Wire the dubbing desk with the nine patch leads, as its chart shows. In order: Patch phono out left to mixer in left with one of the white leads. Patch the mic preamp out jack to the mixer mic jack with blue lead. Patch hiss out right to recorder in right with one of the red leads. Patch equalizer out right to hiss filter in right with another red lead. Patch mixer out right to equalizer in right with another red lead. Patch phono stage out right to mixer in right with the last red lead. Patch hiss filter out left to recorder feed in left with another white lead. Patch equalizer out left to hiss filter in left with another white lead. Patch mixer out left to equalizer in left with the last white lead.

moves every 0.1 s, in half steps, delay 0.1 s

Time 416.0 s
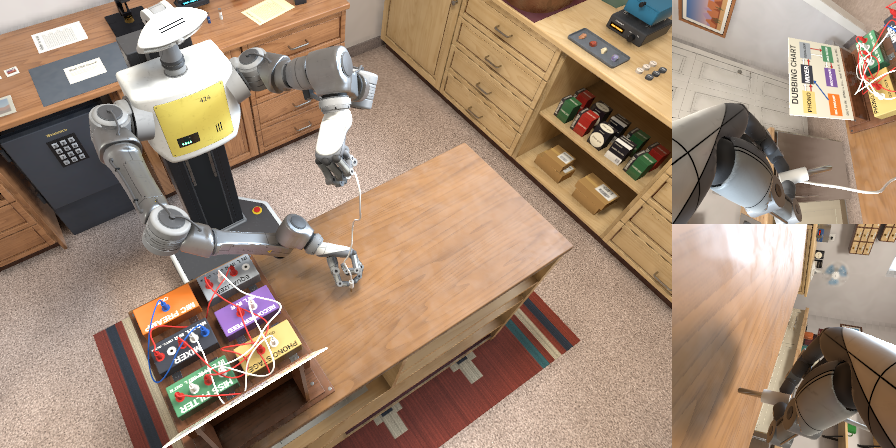C557 R518802401535550421593494537000t518539622i519564623m507547573r489544565e400748406 L512697409549585480539499592002t517463622i519438624m507452569r489454561e521714498

R502420564501498504500t500510496m500500497r500501497 L535520507494488485500
R503428574503496505500t500510496m500500497r500501497e518414514 L542524510494486483500
R503436582503494505500t500510496m500500497r500501497e519416518 L546526509494484483500
R502444588503494505500t500509497m500501498r500501498e522426523 L550528510495484483500
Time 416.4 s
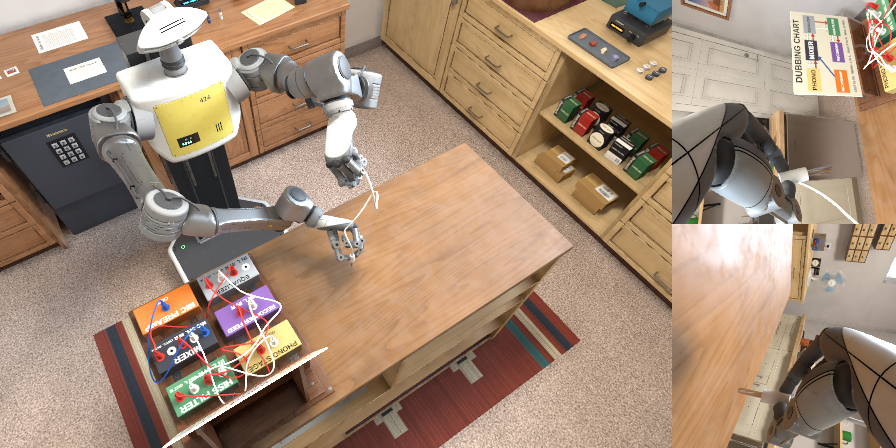C557 R518786416536552423592496539000t518540622i519564623m507547570r489545561e403733408 L520701412559578481530500595002t517463622i519438624m507452569r489454561e525718503

R501452593503494505500t500509497m500501498r500501499e526434528 L550528510495484481500t501494498i501506497
R502458595505494505500t500509497m500501499 L551530512497484480500i501505497m500500501
R503462598505492505500t500510497 L552530511496484478500
R501464599506492507500t500510497 L554532511496482478500t501495499
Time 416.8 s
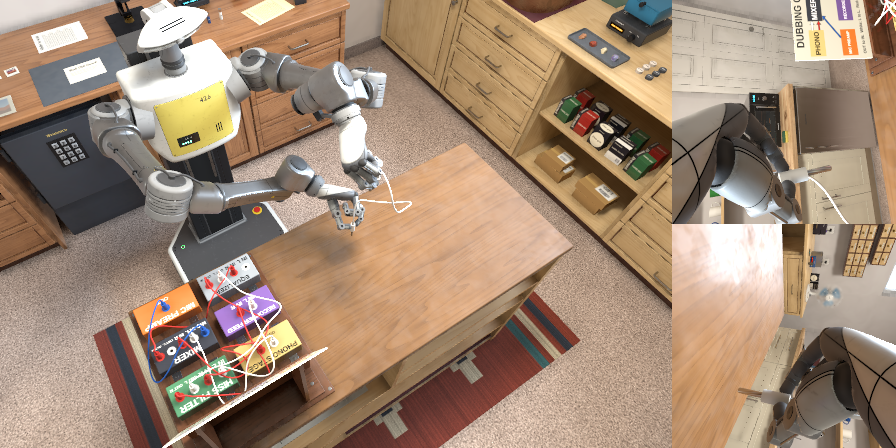C557 R519776436538556426590498544000t518540622i519564623m507548568r489546560e408723414 L532706415571569486519500598002t517463622i519438624m507452569r489454561e529723508

R500470587503492505500t500510496e529448540 L546528509496482478500
R500476564503494505500t500510496e521456532 L533522506497486482500
R501484535503496503500t500509496e512468522 L519512501499490488500
Rt500509497
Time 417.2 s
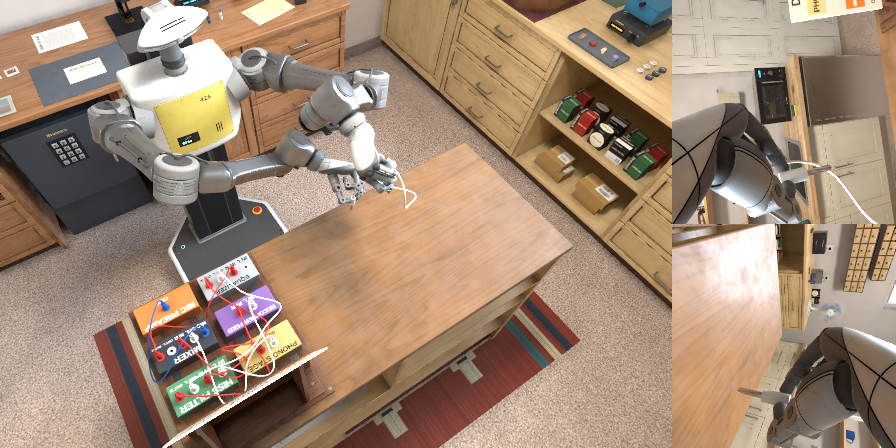C557 R519771451539559429588500548000t518540622i519564623m507548568r489546560e413716420 L540710418580559493509501600002t517463623i519438624m507452570r489454561e531726511

R499502498t500509497 L500504494
Rt500509497
Rt500510496
Rt500510496
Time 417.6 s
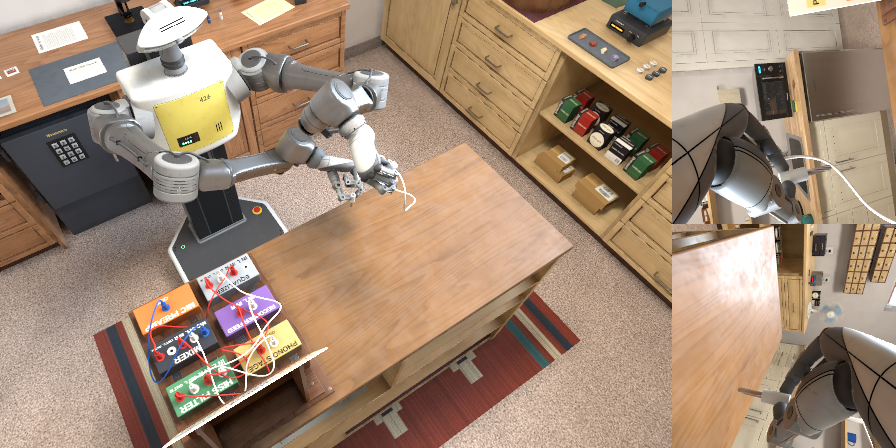C557 R519771451539559429588500548000t518540622i519564623m507548568r489546560e413715420 L540710418581558493508500600002t517463623i519438624m507452570r489454561e531726511

Rt500509497
Rt500509497 B499498497
Rt500509497 B496489486
Rt500510496 B492477469
